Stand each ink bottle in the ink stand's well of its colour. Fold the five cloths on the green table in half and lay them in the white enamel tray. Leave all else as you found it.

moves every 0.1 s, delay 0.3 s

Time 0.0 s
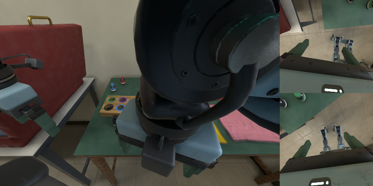C537 R508557268500600500595500470110e584515266 L433557286500600500595500469110e364510253 E519537

hold
R506501499
R515502497
R526503495
R536504492
R542506491
R544506491e541511477
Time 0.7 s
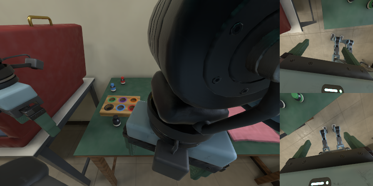C537 R513558267500600500595500470110e588516265 L433557285500600500595500469110e364510252 E519537

R543506491e540509473
R543505491
R543505491e537511467
R543506491e534503460
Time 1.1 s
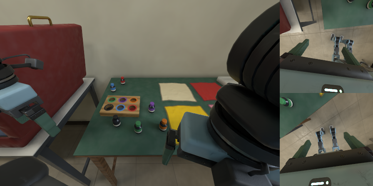C537 R528560264500600500595500470110e604521258 L433557285500600500595500469110e364510252 E519537

R542506491e532503457
R542505491
R543505491
R543506491
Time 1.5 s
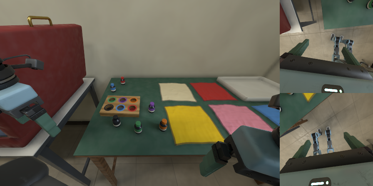C537 R550563260500600500595500470110e621525242 L433557285500600500595500469110e364510253 E519537

R543505491
R543505491e515511453
R542505491
R542505491501501499500
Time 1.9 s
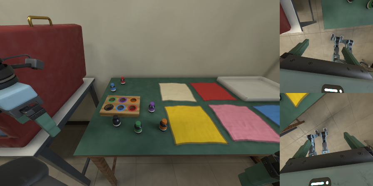C537 R569565256499600500595500470110e633531223 L433557286500600500595500469110e364510253 E519537

R543505491
R543505491
R543505491
R542505491
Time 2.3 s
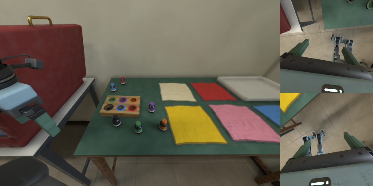C537 R588567252500600500595500469110e639537202 L433557285500600500595500469110e364510253 E519537

R537505493
R528504495
R516502497
R506500499
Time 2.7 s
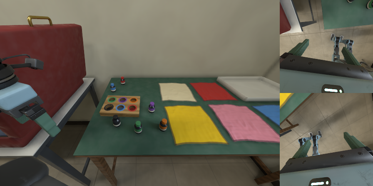C537 R607570248500600500595500469110e640541185 L433557286500600500595500469110e364510253 E519537

hold
R500500500
hold
E490500
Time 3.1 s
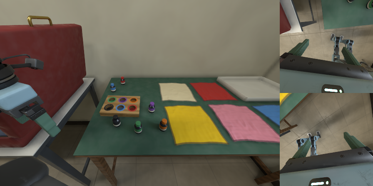C537 R613570247500600500595500469110e639542179 L433557285500600500595500469110e364510253 E519537

E465502
E435503
E417504
E420504
E445503
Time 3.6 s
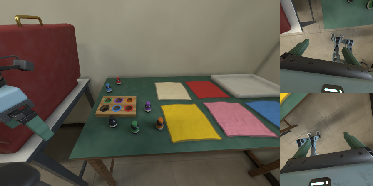C537 R612570252500600500596500473110e641542185 L431557282500600500596500473110e363510246 E516537

hold
hold
hold
hold
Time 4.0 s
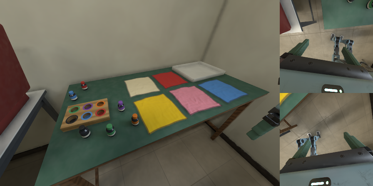C538 R597570288500600500600500507110e647542235 L416556255500600500600500507110e365510199 E496538

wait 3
B501498500
B503494500
B506489500
B508485500
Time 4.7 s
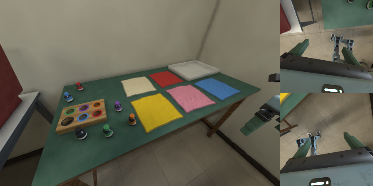C538 R596570290500600500600500510110e647542238 L416556254500600500600500509110e365510196 E495538

B511481500
B513477500
B514473500
B516470500
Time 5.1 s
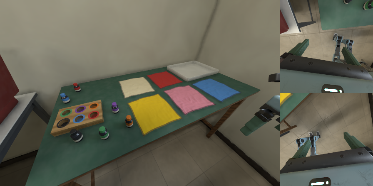C538 R596570290500600500600500510110e646542237 L416556254500600500600500509110e364510195 E495538

B517468501
B518466501
B519464500
B520463500
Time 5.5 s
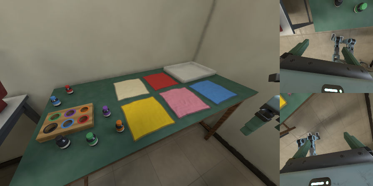C538 R596570290500600500600500510110e645542237 L416556254500600500600500509110e364510195 E495538

B520463500
B520464500
B520465500
B519466501
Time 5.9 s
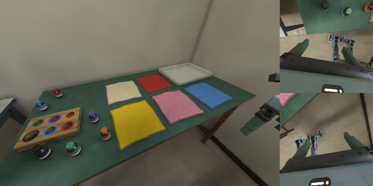C538 R596570290500600500600500510110e645542237 L416556254500600500600500509110e363510194 E495538

B517467501
B516470500
B514473500
B513477500
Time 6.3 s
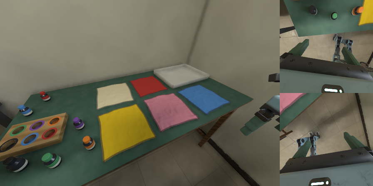C538 R596570290500600500600500510110e645541237 L416556254500600500600500509110e364510195 E495538

B511480500
B508484500
B506489500
B504493500
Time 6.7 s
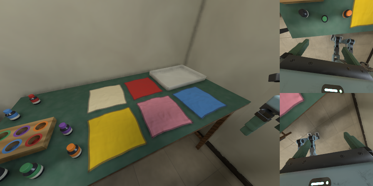C538 R596570290500600500600500510110e646542237 L416556254500600500600500509110e364510195 E495538

hold
hold
hold
hold
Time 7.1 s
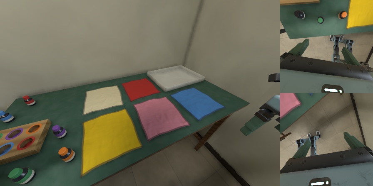C538 R596570290500600500600500510110e647542238 L416556254500600500600500509110e365510196 E495538

hold
hold
E509500
E532501
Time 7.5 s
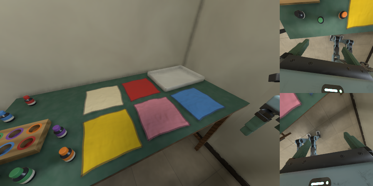C538 R596570290500600500600500510110e647542238 L416556254500600500600500509110e365510196 E495538

E565502
E598503
E623504
E636505
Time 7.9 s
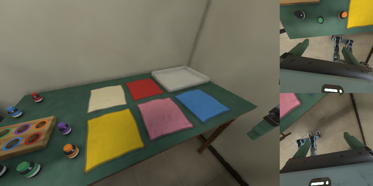C538 R600570283500600500600500502110e647541228 L418556260500600500600500502110e363510206 E499538

E635505
E619504
E591503
E554502
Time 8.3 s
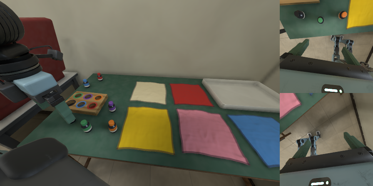C539 R615570227500600500588500452110e628541155 L445556298500600500587500451110e371509278 E529539

hold
hold
hold
hold
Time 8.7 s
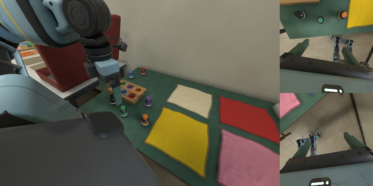C540 R607569186500600500565500424110e593541115 L474555313500600500564500423110e398509321 E550540

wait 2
L501508505500500500460
L502518510500500500460
L504528516500500500460
L505535520500500500460
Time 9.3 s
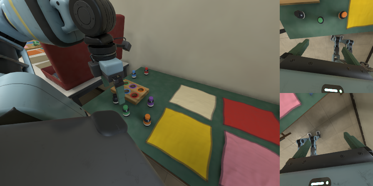C540 R606569183500600500562500422110e590541112 L476555314500600500562500421110e401509325 E552540

L506539521
L506539522
L505538522
L505537521
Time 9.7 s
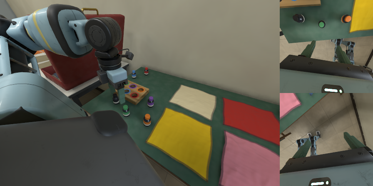C540 R606569183500600500562500422110e590541112 L478567321500600500562500421061e402516329 E552540

L504530517
L503521512
L502511506
hold
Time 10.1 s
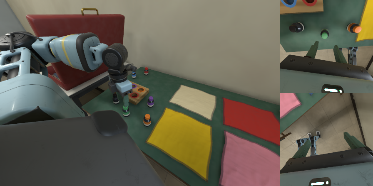C540 R606569183500600500562500422110e590541112 L480584330500600500562500421050e404526334 E552540

hold
hold
L499501500
L500503500
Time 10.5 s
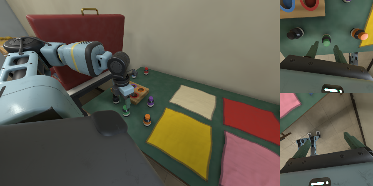C540 R606569183500600500562500422110e590541112 L481589333500600500562500421050e404528335 E552540

L500506500500499500500
L500509500
L500511500
L500512500
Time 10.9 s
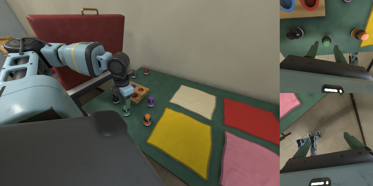C540 R606569183500600500562500422110e590541112 L481590333500600500562500421050e404528335 E552540

L500511500
L500510499
L500507500
L500504500
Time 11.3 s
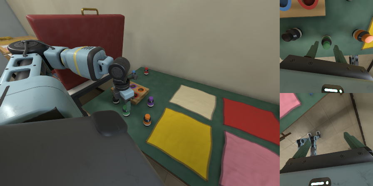C540 R606569183500600500562500422110e590541112 L481595334500600500563500422050e405530336 E552540

L500502500
hold
hold
L500500500500500501496
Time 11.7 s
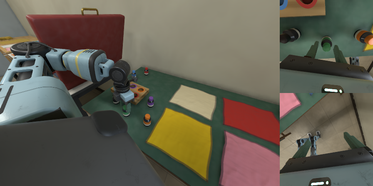C540 R606569183500600500562500422110e590541112 L481598333500600500563500422050e405532336 E552540

hold
L500500500500500500496
L500499500500500500496
hold
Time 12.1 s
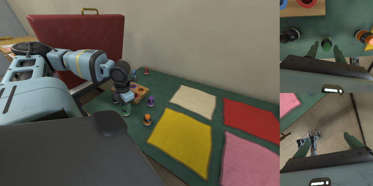C540 R606569183500600500562500422110e590541112 L481598333499600500563500422046e405532337 E552540

L500500500500500500496
hold
L500500500500500500496
hold
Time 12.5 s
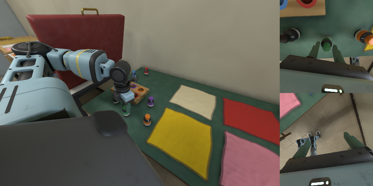C540 R606569183500600500562500422110e590541112 L481598333499600500563501422038e405532337 E552540

L500500500500500500496
hold
L500500500500500500496
hold
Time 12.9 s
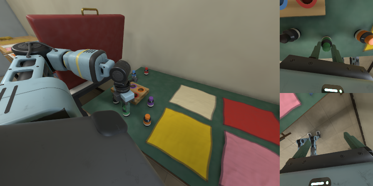C540 R606569183500600500562500422110e590541112 L481598333500600500563500422034e405532337 E552540

L500500500500500500496
hold
L500500500500500500496
hold
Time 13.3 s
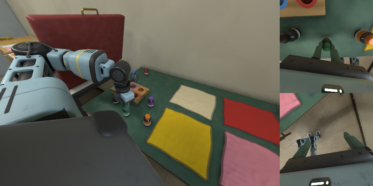C540 R606569183500600500562500422110e590541112 L481598333500600500563500422024e405532337 E552540

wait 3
L500497500
L500494500e499495499
L500488501e499492498
L500483503e497491497
L499479508
L498478514
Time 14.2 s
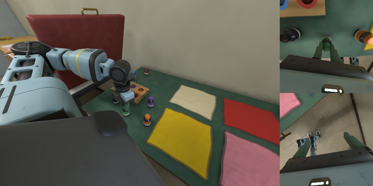C540 R606569183500600500562500422110e590541112 L481597333500600500563500422024e405531337 E552540

L497482521
L497487529
L496493535
L495497540
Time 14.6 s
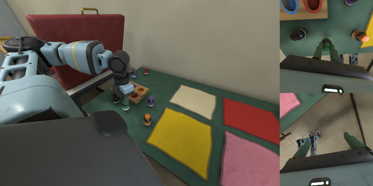C540 R606569183500600500562500422110e590541112 L481589336500600500563500422024e404527335 E552540

L494500542
L494500542
L494500542
L495500542
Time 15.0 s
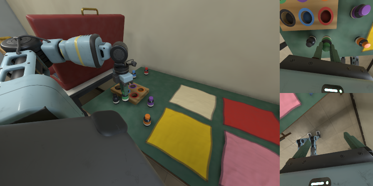C540 R606569183500600500562500422110e590541112 L479584349500600500563500422024e404527335 E552540

L495500543
L495500543
L495500542
L495500541
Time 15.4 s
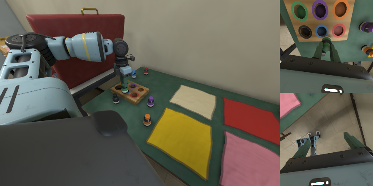C540 R606569183500600500562500422110e590541112 L476584370500600500562500422024e407525337 E552540

L495502538
L496504533
L497505524500500500500
L497506517
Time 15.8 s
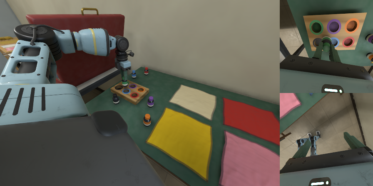C540 R606569183500600500562500422110e590541112 L474584387500600500562500422024e416520340 E552540

L498505510
L499503504
L500501501
hold
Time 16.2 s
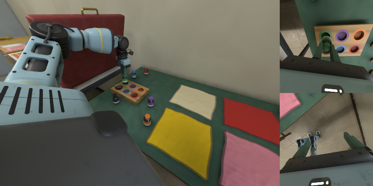C540 R606569183500600500562500422110e590541112 L472586400500600500562500422024e423519342 E552540

L500500500
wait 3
L501500500
L502501500
L502502500
L501504500
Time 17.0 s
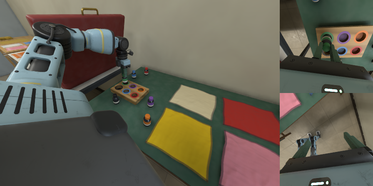C540 R606569183500600500562500422110e590541112 L472587402500600500562500422024e424519343 E552540

L501504500
L500505500
L500506500
L500507500
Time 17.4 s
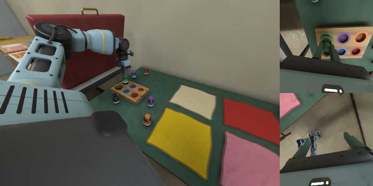C540 R606569183500600500562500422110e590541112 L473589402500600500562500422024e425520343 E552540

L500507500
L500508500
L500508500
L500506500
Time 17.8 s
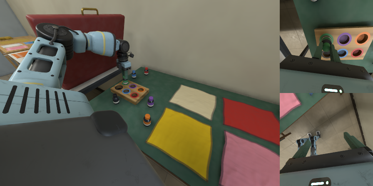C540 R606569183500600500562500422110e590541112 L473591402500600500562500422024e425520343 E552540

L500503500
hold
hold
L499503500500500500527
hold
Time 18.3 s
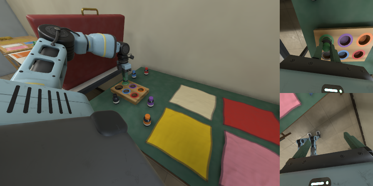C540 R606569183500600500562500422110e590541112 L473594402500600500562500422024e426521344 E552540

L500502500
hold
hold
hold
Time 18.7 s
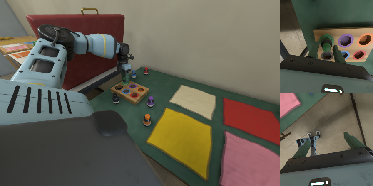C540 R606569183500600500562500422110e590541112 L473595402500600500562500422051e425522344 E552540

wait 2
L500497500
L500493500
L502489498
L505485494
L512485487
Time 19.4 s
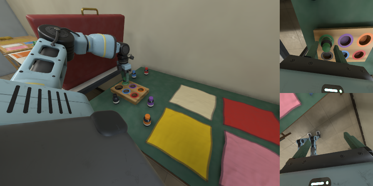C540 R606569183500600500562500422110e590541112 L473594402500600500562500422051e425521344 E552540

L518487479
L524492472
L529496467
L531499465
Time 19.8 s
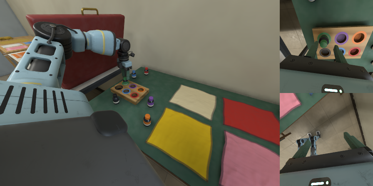C540 R606569183500600500562500422110e590541112 L476588399500600500562500422051e425519343 E552540

L532500464499500499500
L532500464
L531500464
L532499463
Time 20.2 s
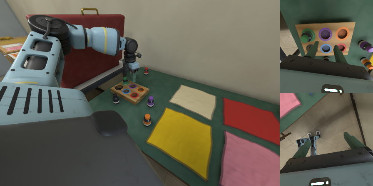C540 R606569183500600500562500422110e590541112 L488586385500600500562501422051e426515342 E552540

L532500464
L530501465e525485497
L528503467
L523506473
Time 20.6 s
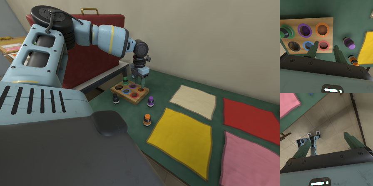C540 R606569183500600500562500422110e590541112 L502586369500600500563500422051e433509341 E552540

L518510480
L511514487
L505516494
L502516498
